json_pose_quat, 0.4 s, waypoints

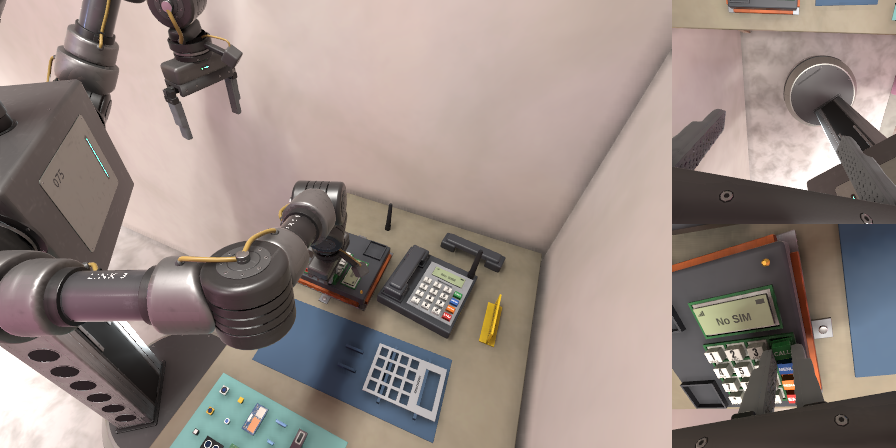R 573 -98 59, 5 20 -98, -60 -77 -19, 16. L 376 71 394, 0 0 -100, -76 -65 0, 110. Base. Camera 495 -614 754, 12 69 -71, 98 -19 -1
{"right": {"position": [0.573, -0.098, 0.059], "rotation": [0.105, -0.941, 0.320, 0.009], "gripper": 0.016}, "left": {"position": [0.376, 0.071, 0.394], "rotation": [0.001, -0.909, 0.417, 0.001], "gripper": 0.110}, "base": [0.000, 0.000, 0.000]}

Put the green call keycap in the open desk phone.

{"right": {"position": [0.573, -0.099, 0.058], "gripper": 0.022}, "left": {"position": [0.375, 0.070, 0.394]}}
